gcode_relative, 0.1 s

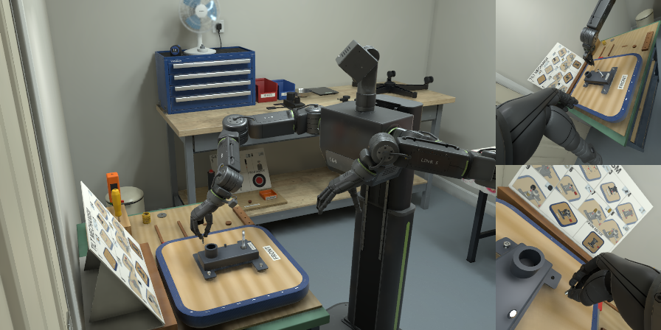R 622 -151 136, -1 -1 -100, 93 -36 0, 3, tips 13 30 105, 20 46 106, 5 46 106, -9 34 51, -18 34 46. L 431 252 330, 0 0 -100, -71 70 0, 81, tips 13 10 103, 18 -89 104, 3 -90 105, -11 -90 102, -24 -88 86. Base. Camera 1275 1001 890, -55 -75 -36, -81 59 -1

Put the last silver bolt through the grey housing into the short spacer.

T1 G91 G1 X4.1 Y3.7 Z-4.3 A0.2 B0.2 C-0.8 S0.0
